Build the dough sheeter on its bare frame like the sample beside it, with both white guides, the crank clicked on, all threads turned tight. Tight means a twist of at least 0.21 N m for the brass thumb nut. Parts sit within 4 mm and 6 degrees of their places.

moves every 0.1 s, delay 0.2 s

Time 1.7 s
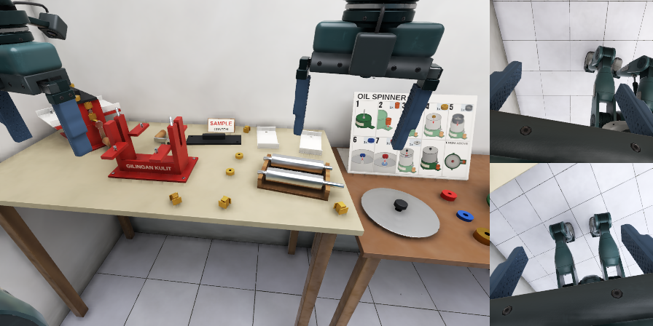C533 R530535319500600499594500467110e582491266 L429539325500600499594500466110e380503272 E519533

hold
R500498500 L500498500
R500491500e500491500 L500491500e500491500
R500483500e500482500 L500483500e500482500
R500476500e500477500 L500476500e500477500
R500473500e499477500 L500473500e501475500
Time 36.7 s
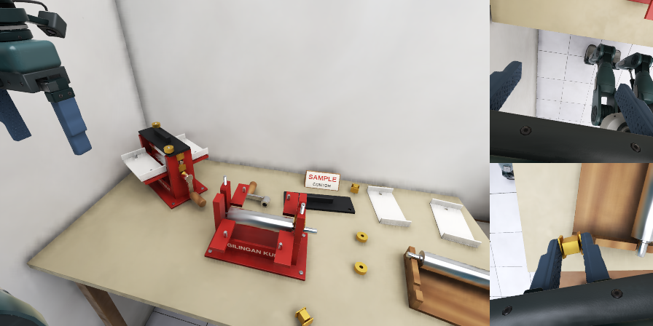C533 R626607292474597502509500600024e630535215 L429539325500600499594500466110e381503274 E519533

B500500562
B500500552
B500500538
B500500520
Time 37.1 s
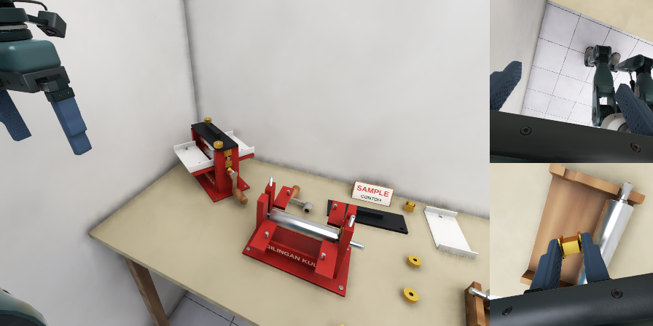C533 R626607292474597502509500600024e630535216 L429539325500600499594500466110e381503274 E519533

hold
hold
hold
hold
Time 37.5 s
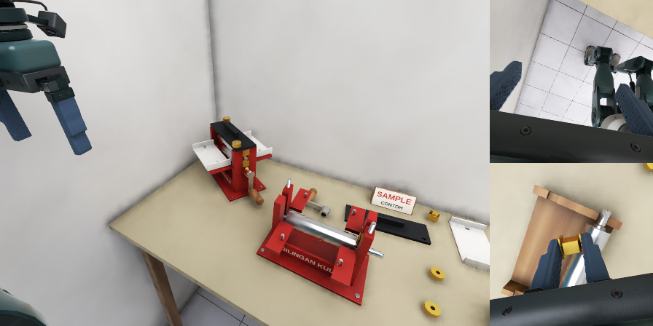C533 R626607292474597502509500600024e630535219 L429539325500600499594500466110e380503272 E519533

R498497500500498500500
R487483503500486500500
R474467507500472500500
R464464513500462499500
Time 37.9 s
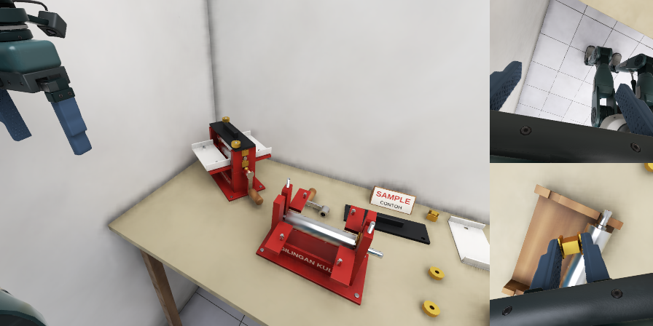C533 R625606292474597501506500600024e630535218 L429539325500600499594500466110e380503272 E519533

R460471517500458499500
R461477520499456500500
R464481522499456500500e486486542
R466484523500457500500e483486542
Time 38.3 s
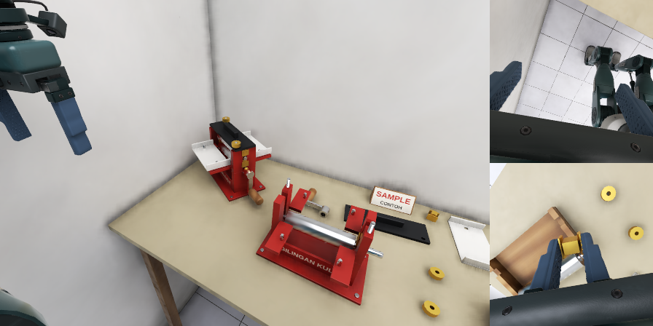C533 R610592298478597488452500588024e628530228 L429539325500600499594500466110e380503272 E519533

R467485523500457500500e481488539
R469487522500456500500e479490538
R470488523500456500500
R471489524500457500500
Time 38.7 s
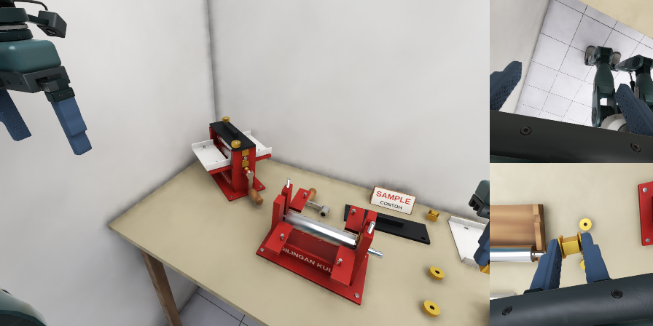C533 R596585308490597476409501541024e621524246 L429539325500600499594500466110e380503272 E519533

R471490524500457500500
R471491524500456500500
R471492524500456500500
R471493525500456500500
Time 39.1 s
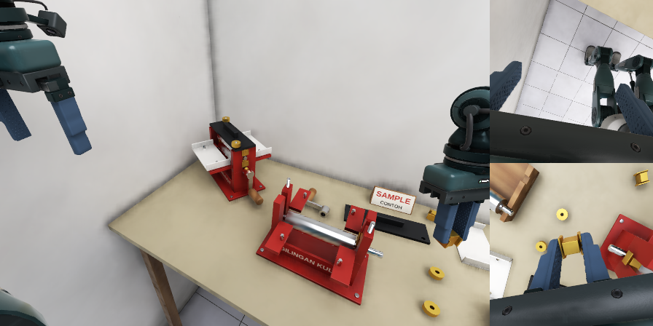C533 R583581318506597475402500478024e611521261 L429539325500600499594500466110e380503272 E519533

R470493525500457500500e473494521
R469493525500457500500e473493519
R469493526501456500500
R467495526500456500500
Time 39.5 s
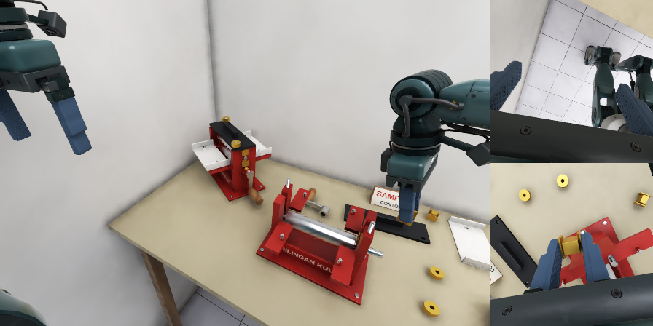C533 R571578328520597483435500424024e600520272 L429539325500600499594500466110e380503272 E519533

R466496525500456500500
R463497525500456500500
R461498525500456500500
R457499525500456500500
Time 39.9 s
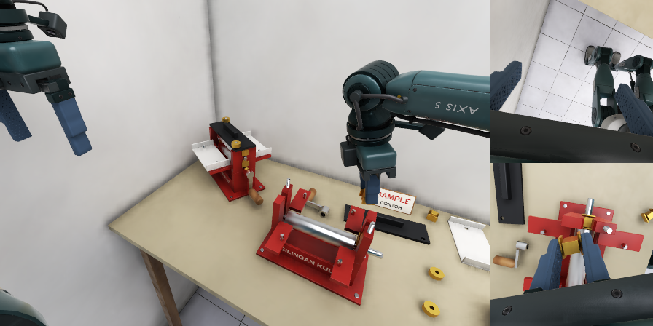C533 R556576339526597499494500400024e589519279 L429539325500600499594500466110e380503272 E519533

R454501524500456500500
R449504522500456500500
R447506519500458500500
R453507514500466500500
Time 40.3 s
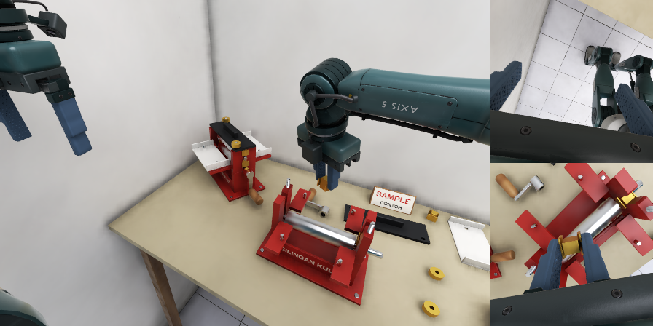C533 R538576350521597514555500417024e578520285 L429539325500600499594500466110e380503272 E519533

R464507508500476500500
R480504503501487500500
hold
hold
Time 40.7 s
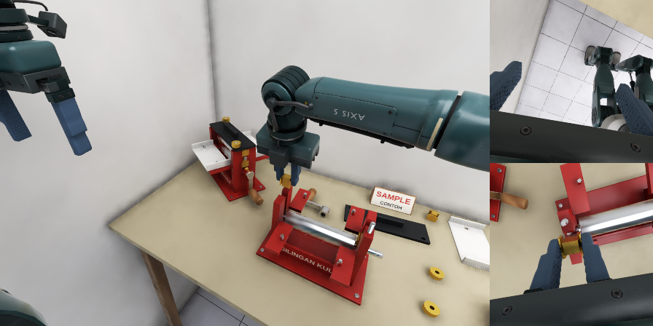C533 R520579355513597522586500448024e566524289 L429539325500600499594500466110e380503272 E519533

hold
R500500500499500500500
hold
R501504500
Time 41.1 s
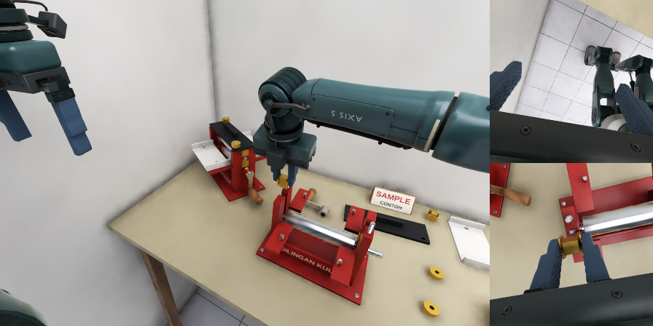C533 R519579355513597522586500450024e565524289 L429539325500600499594500466110e380503272 E519533

R502510501499500500500
R502514501
R501513501499500500500
R500512500
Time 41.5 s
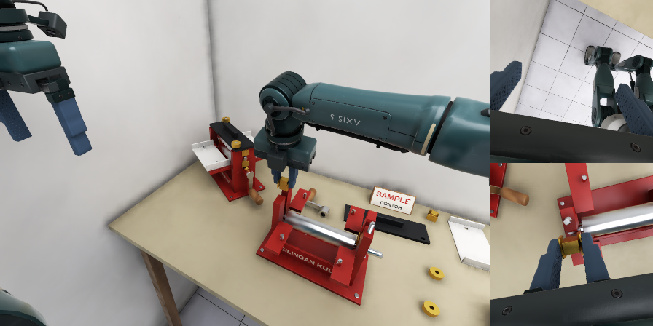C533 R520582355512597521587500450024e565525289 L429539325500600499594500466110e380503272 E519533

R500512500
R500516499
R500522499
R500526500
